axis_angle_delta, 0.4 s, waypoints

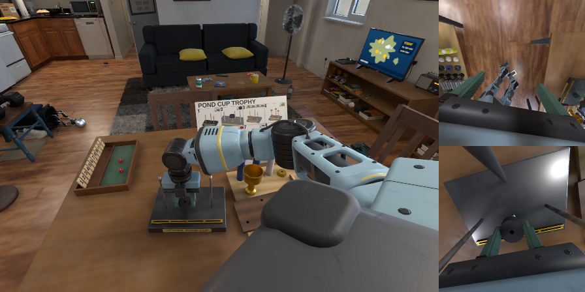R 527 -313 833, -1 0 -100, -71 -71 1, 44. L 298 261 1200, 0 1 -100, 64 -77 -1, 110. Base. Head -46 37. Camera 123 -62 1415, 56 -57 -60, -72 -70 0

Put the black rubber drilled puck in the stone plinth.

right position: 0.8 -1.1 -1.0; rotation: -0.04 -1.00 0.08 0.5; gripper: 3.5
left position: 0.0 0.0 0.0
base: 0.0 0.0 0.0
